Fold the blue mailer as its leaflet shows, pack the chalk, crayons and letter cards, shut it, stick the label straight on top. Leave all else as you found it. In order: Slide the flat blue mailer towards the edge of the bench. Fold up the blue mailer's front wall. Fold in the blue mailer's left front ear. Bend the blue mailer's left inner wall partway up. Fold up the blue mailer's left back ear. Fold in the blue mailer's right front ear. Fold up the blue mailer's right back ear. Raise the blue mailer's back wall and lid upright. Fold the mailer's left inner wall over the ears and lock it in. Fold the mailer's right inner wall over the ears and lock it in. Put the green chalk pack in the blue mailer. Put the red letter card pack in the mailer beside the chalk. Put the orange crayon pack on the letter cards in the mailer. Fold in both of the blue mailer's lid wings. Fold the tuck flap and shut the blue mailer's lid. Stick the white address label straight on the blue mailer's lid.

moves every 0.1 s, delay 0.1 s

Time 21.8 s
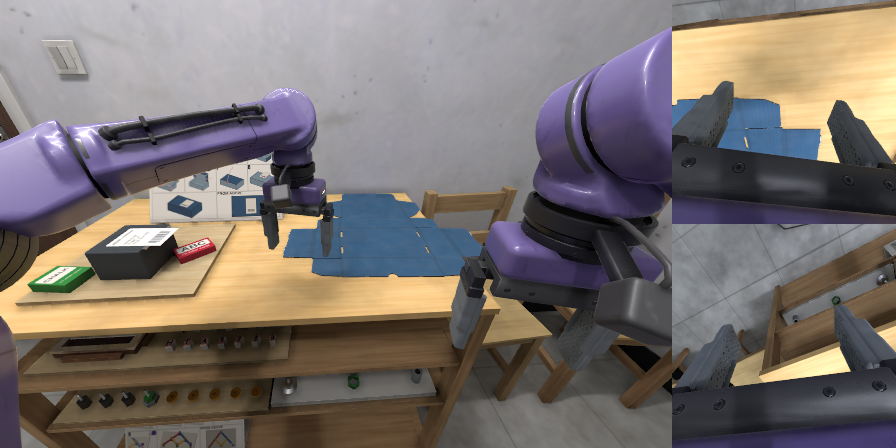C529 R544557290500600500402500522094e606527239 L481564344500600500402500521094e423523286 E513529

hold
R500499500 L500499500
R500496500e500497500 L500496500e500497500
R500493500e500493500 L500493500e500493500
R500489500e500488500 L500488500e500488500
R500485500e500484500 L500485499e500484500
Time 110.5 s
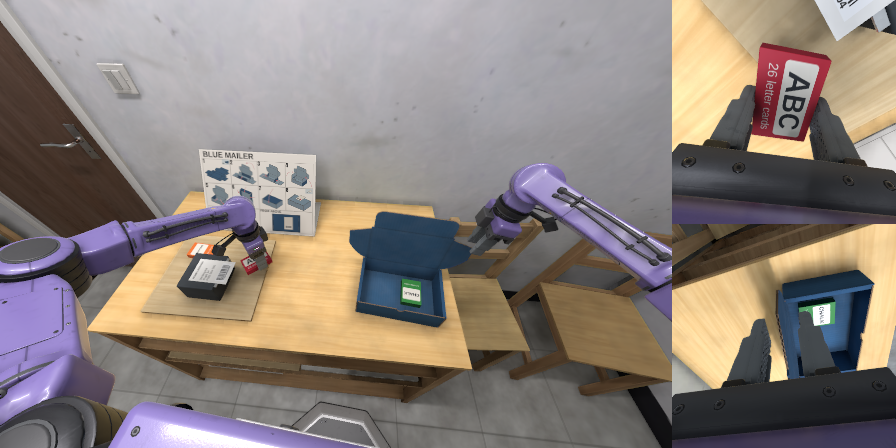C548 R591629347487599502481500402030e621575265 L439661359500600500441500581054e389578298 E509548

L566485485500485500500e529492522
L568493481500484500500e532495522
L569498478500484500500e535498521
L569499478500484499500e539497521
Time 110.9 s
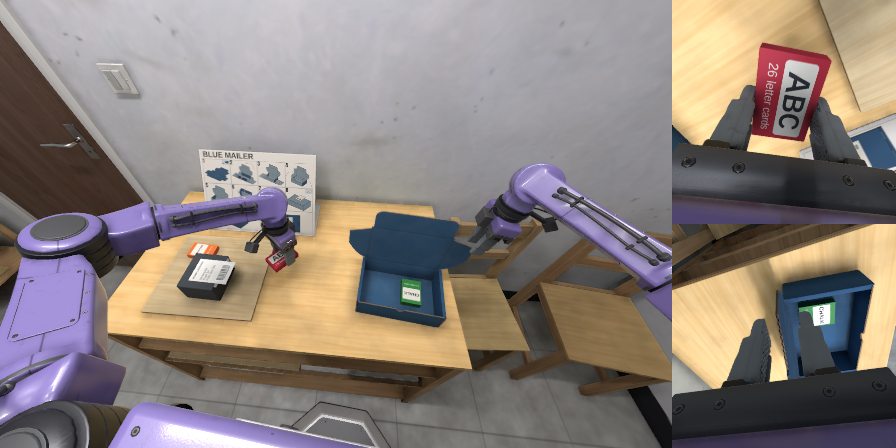C548 R591629347487599502481500402030e621575265 L465653354499600500426499567054e403573308 E509548

L569500480500485499500e546498521
L570500484500485499500e550498519
L571499488500485500500e557499517
L571499490500484500500e561500513
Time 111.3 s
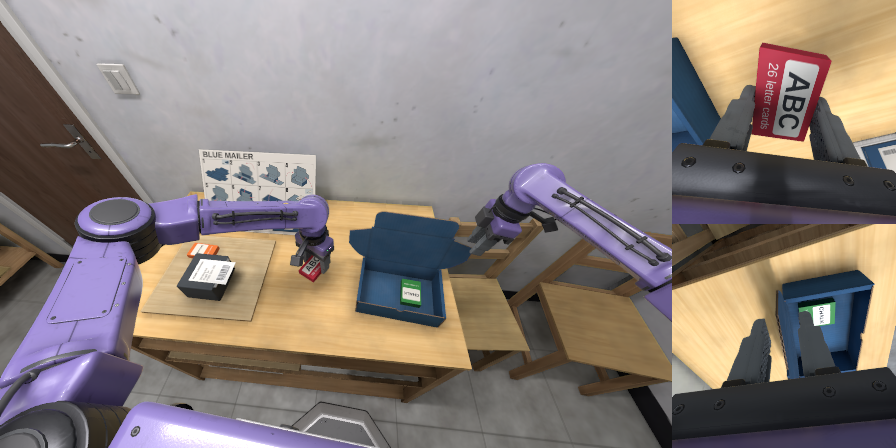C548 R591629347487599502481500402030e621575265 L491654348500600500415500552054e421573315 E509548

L571499493500484500500e565501509
L571500495500484499500e564504503
L571504496500485499500e569510498
L569511496500485499500e567515491
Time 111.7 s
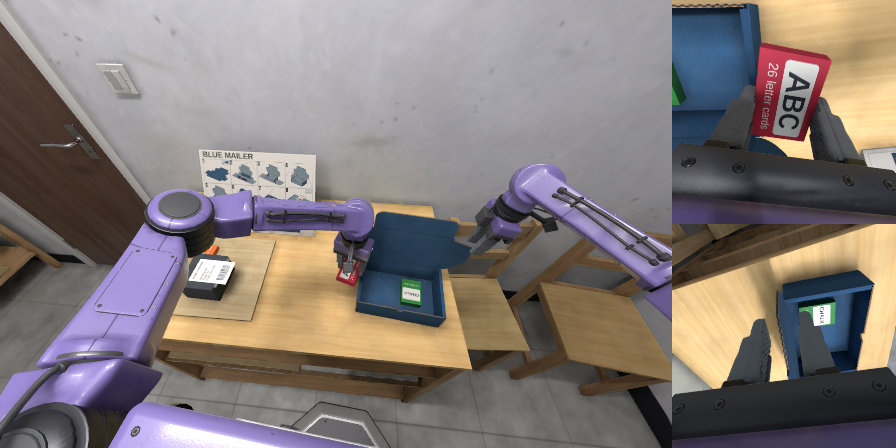C548 R591629347487599502481500402030e621575265 L516654345499600499406499534054e445574317 E509548

L557528497501488499500e561524487
L541544498501491499500e550532484
L521555500e534536484
L508553501e522533485
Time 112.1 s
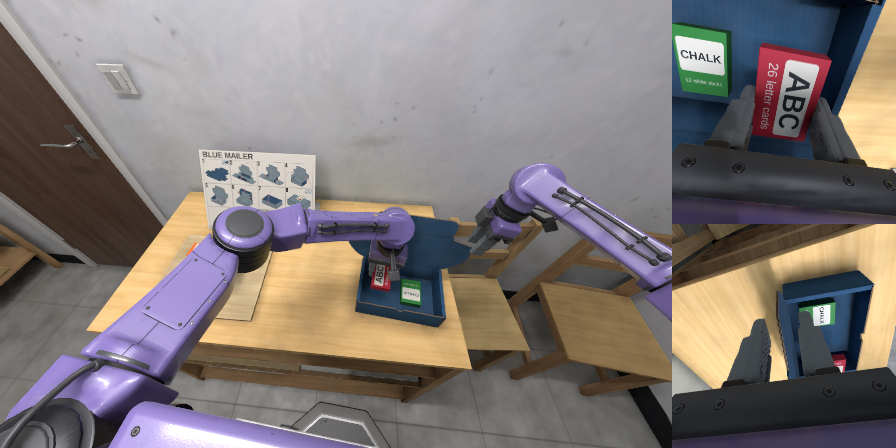C548 R590629347486599502481500402030e621575265 L534662344499600499402499521054e461581313 E509548

L499542502e513525490
L498528501e506517493
L498514501
L499506501500500500511
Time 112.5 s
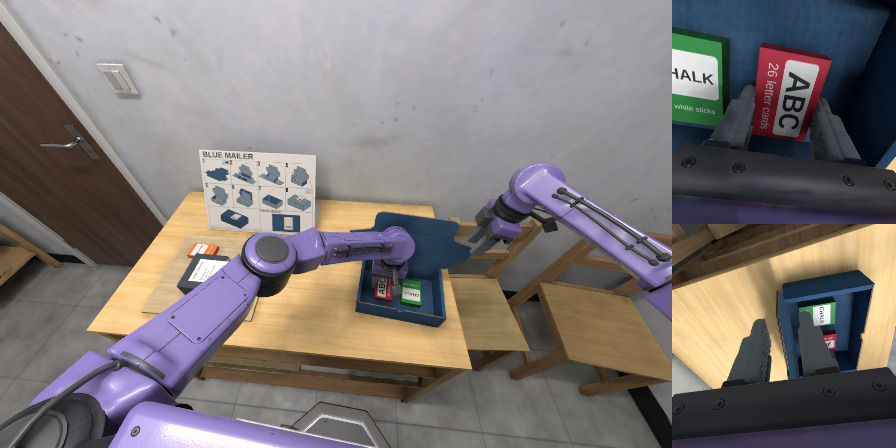C548 R591630347487599502481500402030e621575265 L537678344500600500402500519054e468591308 E509548

hold
hold
L499500500
hold
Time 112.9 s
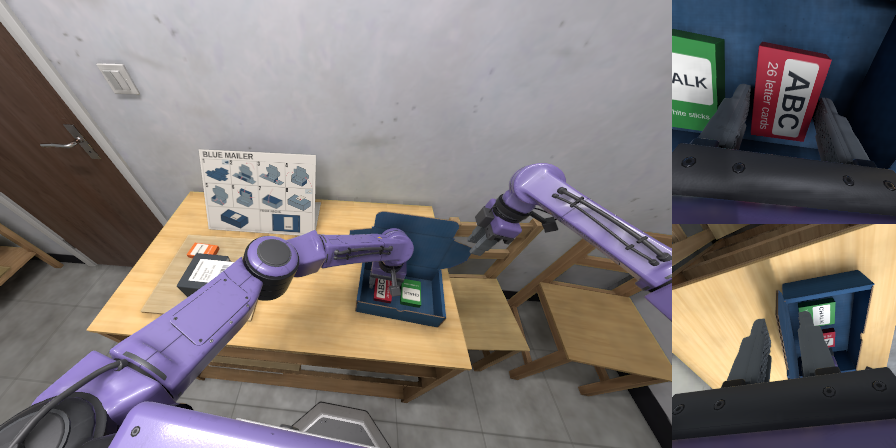C548 R591629347486599502481500402030e621575265 L537679344500600499402500519065e469592308 E509548

hold
hold
L500475500
L498450500
L487434501501504500500e467457520
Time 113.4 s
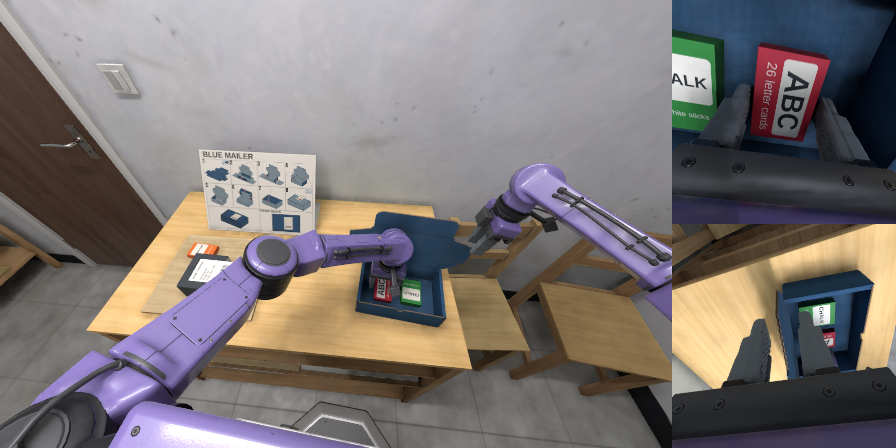C548 R591629347486599502481500402030e621575265 L536678344500600499402500519065e468591309 E509548

L473439501500509500514e458462519
L454455502500515500500e444470517
L440472503499518500500e435478512
L430488503499520500500e430488507
